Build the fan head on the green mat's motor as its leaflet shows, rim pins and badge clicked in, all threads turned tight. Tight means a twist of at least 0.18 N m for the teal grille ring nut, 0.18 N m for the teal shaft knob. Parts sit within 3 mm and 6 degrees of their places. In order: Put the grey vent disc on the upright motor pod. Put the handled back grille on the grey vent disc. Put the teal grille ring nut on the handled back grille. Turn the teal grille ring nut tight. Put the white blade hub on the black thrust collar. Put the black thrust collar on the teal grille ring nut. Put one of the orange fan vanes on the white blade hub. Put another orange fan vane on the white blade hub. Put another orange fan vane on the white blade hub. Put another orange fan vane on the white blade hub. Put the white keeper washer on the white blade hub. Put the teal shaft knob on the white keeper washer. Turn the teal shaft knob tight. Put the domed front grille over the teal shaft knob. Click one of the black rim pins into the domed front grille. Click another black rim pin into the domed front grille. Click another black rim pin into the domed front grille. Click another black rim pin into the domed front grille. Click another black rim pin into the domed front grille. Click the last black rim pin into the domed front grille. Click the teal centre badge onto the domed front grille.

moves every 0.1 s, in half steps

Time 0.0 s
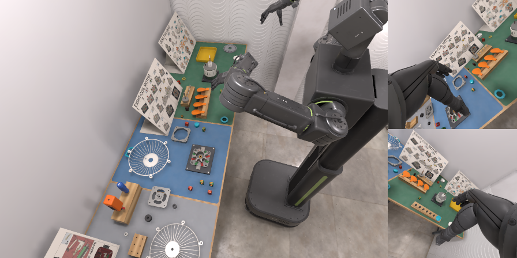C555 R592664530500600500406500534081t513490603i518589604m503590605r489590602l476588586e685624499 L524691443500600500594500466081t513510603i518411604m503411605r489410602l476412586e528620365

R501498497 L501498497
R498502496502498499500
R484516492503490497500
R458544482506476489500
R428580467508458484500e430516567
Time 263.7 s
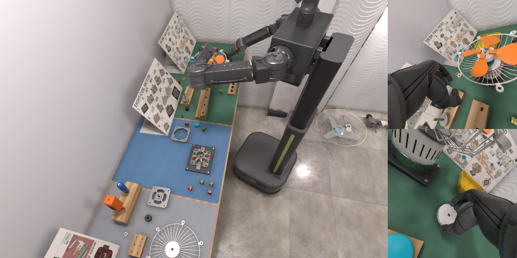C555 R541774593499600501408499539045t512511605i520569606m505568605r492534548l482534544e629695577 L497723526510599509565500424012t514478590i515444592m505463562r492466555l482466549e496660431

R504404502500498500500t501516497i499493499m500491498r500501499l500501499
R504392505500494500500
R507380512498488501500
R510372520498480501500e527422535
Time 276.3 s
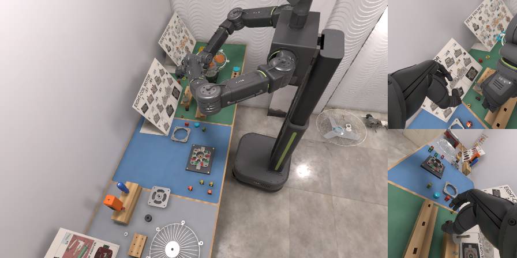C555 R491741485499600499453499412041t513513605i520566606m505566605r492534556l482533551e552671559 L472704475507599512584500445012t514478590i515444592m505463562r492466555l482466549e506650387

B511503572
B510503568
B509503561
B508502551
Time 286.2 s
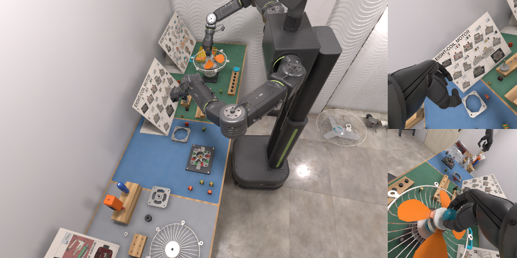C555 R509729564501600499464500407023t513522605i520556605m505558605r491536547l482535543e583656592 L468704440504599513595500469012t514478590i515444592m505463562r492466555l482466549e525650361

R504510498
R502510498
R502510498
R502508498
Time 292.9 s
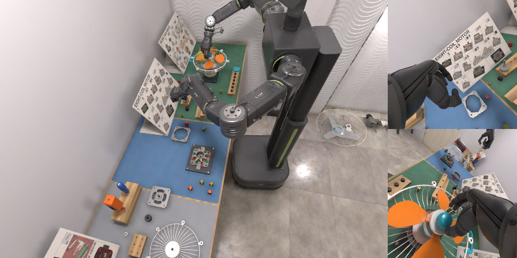C555 R508730561500600500463500407046t503508604i520567605m506567605r492533555l482533550e581657591 L468704440504599513595500468012t514478590i515444592m505463562r492466555l482466549e525650360

R521498474t509498501
R511498469t509502501
R496498468t508506501
R487498469t506509501
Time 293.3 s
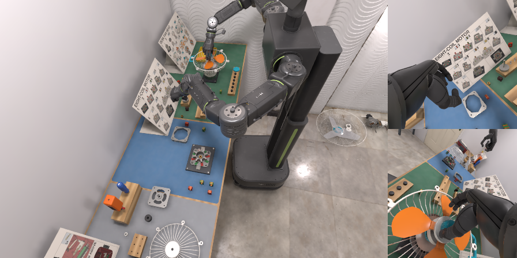C555 R510731557500600500464500407054t513500604i520567605m506567605r492533555l482533550e582657592 L468704440504599513595500468012t514478590i515444592m505463562r492466555l482466549e525650361

R475498479t503513500
R470498487t498515500
R468498500t495516500
R469498513t492512500e471502495
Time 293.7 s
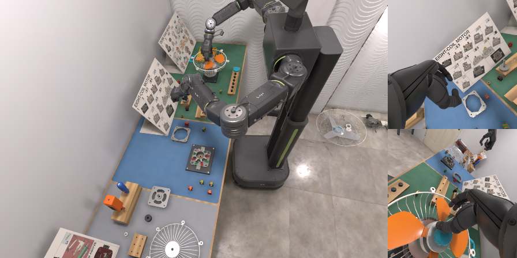C555 R507730555501600500463500407041t525513604i520567605m506567605r492533555l482533550e579658591 L468704439504599513595500469012t514478590i515444592m505463562r492466555l482466549e525650361

R477500525t489506500e479500496
R490500533t489499500e490496499
R506502534t487494500
R519500530t490490500
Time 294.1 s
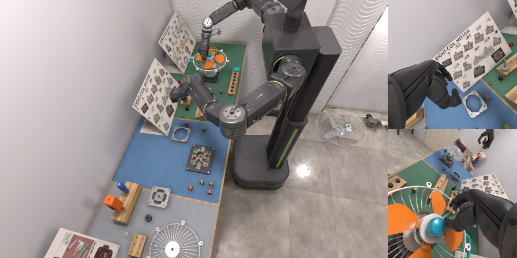C555 R503730559501600500464500407029t512525603i520567605m506567605r492533555l482533550e577657591 L468704439504599513595500469012t514478590i515444592m505463562r492466555l482466549e525650360

R528498521t494487501
R533500510t499485501
R534500496t503486502
R532500484500500500500t507490502
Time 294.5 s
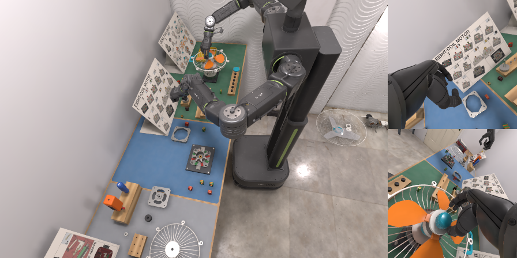C555 R507730561500600500464500407044t502511603i520567605m506567605r492533555l482533550e581657591 L468704440504599513595500468012t514478590i515444592m505463562r492466555l482466549e525650360

R523500473t510495502
R511500469t512500501
R496500468t512505501
R487500469t510509501
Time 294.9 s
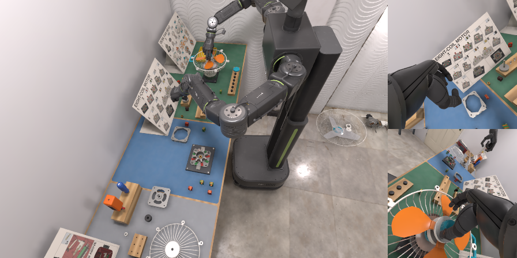C555 R510731558500600500464500407054t510500604i520567605m506567605r492533555l482533550e582656592 L468704440504599513595500468012t514478590i515444592m505463562r492466555l482466549e525650361

R477500476t505513500
R470498487t500515500
R468498500t497516500
R469498513t494513500
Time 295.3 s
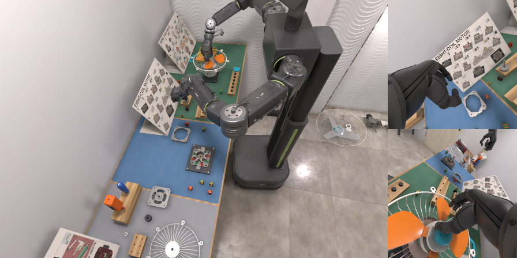C555 R507730555501600500464500407043t527512604i520567605m506567605r492533555l482533550e578657591 L468704439504599513595500469012t514478590i515444592m505463562r492466555l482466549e525650361

R477500525t490507500
R489500531t488500500
R504502534t488494501
R518502532t486489501
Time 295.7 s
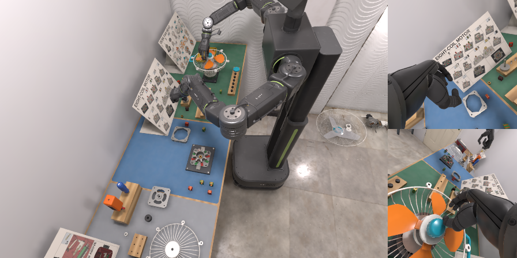C555 R503730558500600500464500407026t517528602i520567605m506567605r492533555l482533550e577658591 L468704439504599513595500469012t514478590i515444592m505463562r492466555l482466549e525650360

R529502525t488483502
R534502514t493480503
R527502505t500480502
R518502502t505484502
